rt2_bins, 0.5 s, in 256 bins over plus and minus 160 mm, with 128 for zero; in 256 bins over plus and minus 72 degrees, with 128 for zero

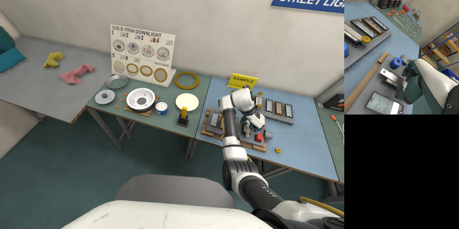R 461 -371 70, 0 0 -100, -28 -96 0, 12, tips 17 28 107, 17 66 108, 6 43 74, -10 40 66, -21 39 59. Base. Camera 65 1 709, 57 4 -82, 7 -100 0

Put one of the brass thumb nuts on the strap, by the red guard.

0 128 128 137 128 128 128 224 128 128 128 128 128 129 128 128 128 128 128 128 128 128 128 128 128 128
